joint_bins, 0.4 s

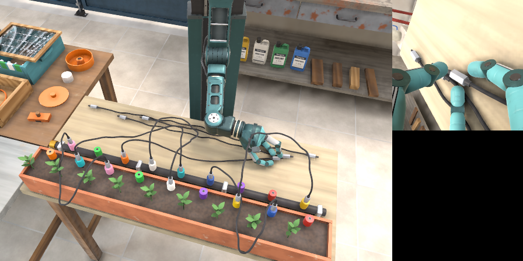R joints 4 2 75 93 -75 77, 446 191 25, 25 72 -65, -20 -61 -76, 29, tips 0 -23 153, 20 12 153, -20 11 153. Torso joints 715. Base. Camera 1106 -78 982, -63 0 -78, 0 100 0

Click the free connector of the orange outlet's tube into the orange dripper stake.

129 133 121 127 122 126 51 128 128 128 128 128 128 128 128 128 128 128 128 128
